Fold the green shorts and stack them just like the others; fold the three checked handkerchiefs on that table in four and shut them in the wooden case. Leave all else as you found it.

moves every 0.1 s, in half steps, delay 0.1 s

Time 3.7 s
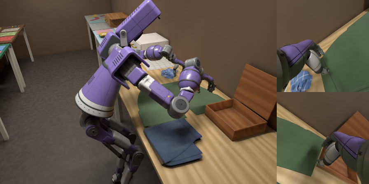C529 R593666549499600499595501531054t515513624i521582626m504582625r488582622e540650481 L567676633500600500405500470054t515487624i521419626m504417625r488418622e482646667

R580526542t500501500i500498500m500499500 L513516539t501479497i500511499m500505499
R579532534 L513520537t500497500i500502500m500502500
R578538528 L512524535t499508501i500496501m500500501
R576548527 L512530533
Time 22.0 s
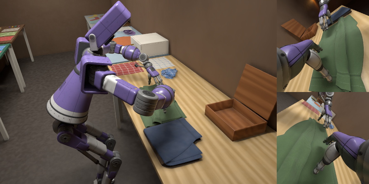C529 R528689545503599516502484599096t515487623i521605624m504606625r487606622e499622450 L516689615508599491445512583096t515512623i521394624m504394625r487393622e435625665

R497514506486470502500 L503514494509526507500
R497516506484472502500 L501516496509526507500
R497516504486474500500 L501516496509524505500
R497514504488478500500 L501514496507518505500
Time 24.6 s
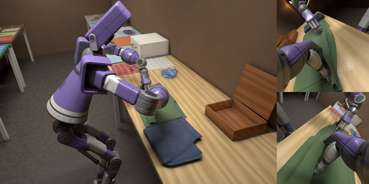C529 R505697539500600501471499596096t515487623i521605624m504606625r487606622e499624450 L497697607500600500470500595096t515512623i521394624m504394625r487393622e432626666

R481500494 L483500494
L492500497
R498500498
hold
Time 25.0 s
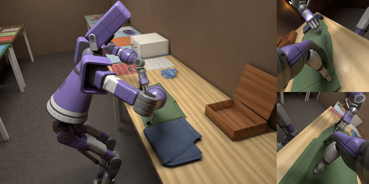C529 R503697539500600501470499596096t515487623i521605624m504606625r487606622e498624449 L495697607500600500470500595096t515512623i521394624m504394625r487393622e430626666

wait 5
R494500499i500502499 L494500497
R487500496 L487500496
R479500493 L479500493
R471500492 L473500491
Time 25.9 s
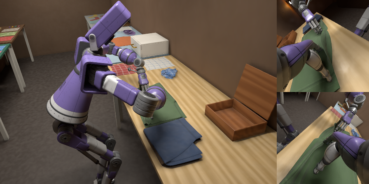C529 R501697538500600501471499596096t515488623i521604625m504606625r487606622e496624447 L493697606500600500470500595096t515512623i521394624m504394625r487393622e429626667

R470502490i501503499 L471500492
R470502490 L470500490
R471500492 L470500490e486490504
R473496491 L471498492
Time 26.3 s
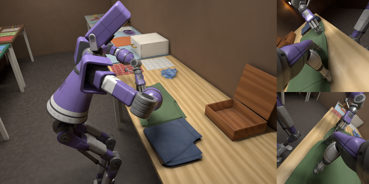C529 R494697536500600501471499596096t515488623i521606624m504606625r487606622e494624445 L486697604500600500470500595096t515512623i521394624m504394625r487393622e424625668

R473492491i500501500 L473492491
R475488493i499500500 L475488493
R483486494 L483486496
R492488497 L492488497
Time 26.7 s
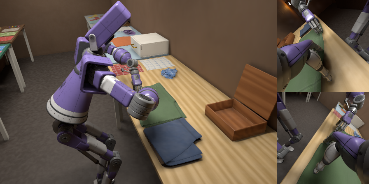C529 R489695534500600501471499596096t515488623i521606624m504606625r487606622e491623442 L481695602500600500470500595096t515512623i521394624m504394625r487393622e420623669

R496492499 L498492498
R500498500i501500500 L500498500
L500500500
hold
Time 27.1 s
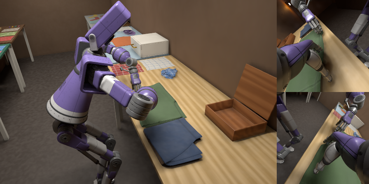C529 R488694534500600501470499596096t515488623i521605624m504606625r487606622e491622442 L480694602500600500470500595096t515512623i521394624m504394625r487393622e420623669

Rt500503501i500497501m500498500r500498500 L504500499t500494502i500502501m500503500r500503500
R502498498t500508502i500492501m500492500r500492500 L517496494t500488502i500508501m500508500r500509500
R503498494t500511502i500488501m500488500r500489500 L537492487t500485501i500511501m500512500r500512499
R507498489t500512501m500488500r500489500 L560490478i500513500m500512500r500510499
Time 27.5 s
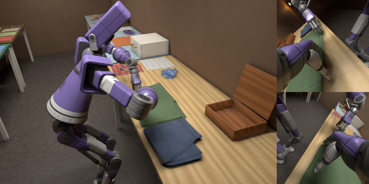C529 R488694534500600501470499596092t515493624i521598627m504601625r487601622e490622441 L483693601500600499470501595091t515505624i521400626m504399625r487399622e424623668

R509498489t500510500m500488500r500489500 L575488470t500494500i500511500m500512500r500511500
R508498487t500508499i500494499m500489500r500489500 L580486466i500510500m500511500r500511500
R508498487t500508499i500492499m500495500r500496500 L578486464t500513498i500505500m500505500r500506500e579500472
R506498487t500503500i500497500m500496500r500496500e493488491 L580488460t500510500i500499500m500501500r500505500
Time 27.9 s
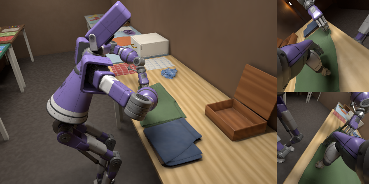C529 R490693531500600501470499596067t516506625i521589626m504586625r487587622e488621439 L499691594500600499470500595067t515496625i521414626m504414625r487413622e441625663

R506498487t499503500i500497500r500497500 L577490456t500490500i500504500m500502500r500502500
R508498487t500507500i500497500m500496500 L572492450t500499500i500502500
R508500485t500501500i500499500m500499500 L570492445t500496499
R506500485t500505500i500498500m500498500 L561496440t500497499
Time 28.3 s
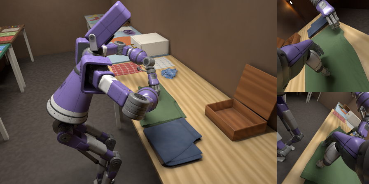C529 R491693528500600501471499596057t515512624i521583626m504583626r487584622e486619438 L515689584499600499470500595067t515498626i521417625m504416625r487416621e458626653

R506500485t500498500i500499500m500501500 L556498432t500493499
R508500485i500499500 L551502429t500494500i500501500e561500440
R508502487 L547504425t500490500i500508499m500504499
R506502487 L545504426t500499500i500499500m500501500
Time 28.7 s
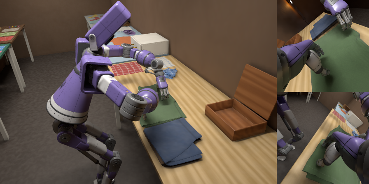C529 R493693525500600501471499596057t515511625i521583626m504583625r487584622e484618436 L528688568499600500470500595061t515493625i521417625m504416625r487416621e471627639

R504502487 L543506426t500496500i500501500m500501500
R506502487 L543508424t500501499i500496500m500498500
R506502487 L542510422i500498500e540504420
R507502489 L539512423t500501500m500499500
